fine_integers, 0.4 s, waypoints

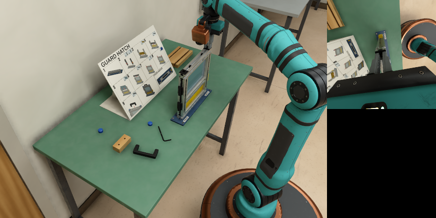R 512 -248 283, 0 0 -100, -100 -4 0, 9. Camera 17 824 977, 41 -60 -68, -82 -57 0
51198,-24834,28317,22686,-21712,-27,852

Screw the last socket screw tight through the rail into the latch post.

51238,-24826,28117,8956,-30087,-70,0
